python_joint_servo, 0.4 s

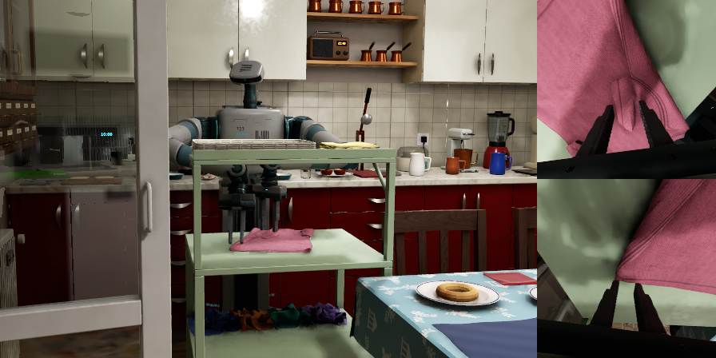R joints 85 30 -103 95 -126 71 -93, 746 -168 839, 48 -10 -87, 20 98 0, 28. L joints 78 15 -89 99 78 -90 38, 555 -11 839, -1 0 -100, -71 -70 1, 46. Torso joints 683. Base. Camera 2793 -467 1301, -97 20 -12, 20 98 1
right.servo_j([1.487, 0.519, -1.801, 1.652, -2.207, 1.237, -1.619])
right.gripper.move(0.028)
left.servo_j([1.355, 0.266, -1.548, 1.723, 1.368, -1.568, 0.666])
left.gripper.move(0.046)
torso.move(0.683)
base.move(0.000, 0.000, 0.000)

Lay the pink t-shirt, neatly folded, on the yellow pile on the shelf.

right.servo_j([1.459, 0.509, -1.809, 1.620, -2.233, 1.209, -1.618])
left.servo_j([1.324, 0.265, -1.565, 1.711, 1.333, -1.544, 0.660])
